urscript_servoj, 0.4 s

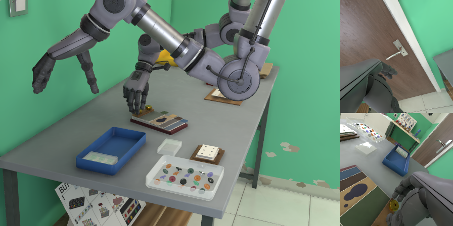R joints 0 21 80 57 -72 -79, 381 -323 51, -2 -1 -100, 39 92 -1, 35, tips 15 22 124, 23 72 126, 5 72 125, -11 40 65, -27 38 58. L joints 11 5 116 4 -89 2, 506 289 317, 0 0 -100, -100 0 0, 96, tips 15 12 123, 26 -105 124, 5 -106 125, -16 -106 122, -40 -102 103. Torso joints 742. Base. Camera 297 1235 626, -2 -94 -35, -100 0 6
servoj([-0.0082, 0.3601, 1.4022, 0.9976, -1.2481, -1.3853]) # right
rq_move(161) # right
set_thumb([0.015, 0.022, 0.124]) # right
set_index([0.023, 0.072, 0.126]) # right
set_middle([0.005, 0.072, 0.125]) # right
set_ring([-0.011, 0.040, 0.065]) # right
set_little([-0.027, 0.038, 0.058]) # right
servoj([0.1845, 0.0831, 2.0205, 0.0759, -1.5583, 0.0379]) # left
rq_move(0) # left
set_thumb([0.015, 0.012, 0.123]) # left
set_index([0.026, -0.105, 0.124]) # left
set_middle([0.005, -0.106, 0.125]) # left
set_ring([-0.016, -0.106, 0.122]) # left
set_little([-0.040, -0.102, 0.103]) # left
set_torso([0.742])
set_base([0.000, 0.000, 0.0000])

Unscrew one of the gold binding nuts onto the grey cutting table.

servoj([-0.2334, 0.2265, 1.6051, 0.4734, -0.7646, -0.4126]) # right
set_index([0.023, 0.072, 0.125]) # right
set_ring([-0.011, 0.040, 0.066]) # right
set_little([-0.027, 0.038, 0.059]) # right
servoj([0.1845, 0.0819, 2.0204, 0.0728, -1.5576, 0.0363]) # left
set_base([0.000, 0.000, -0.0001])
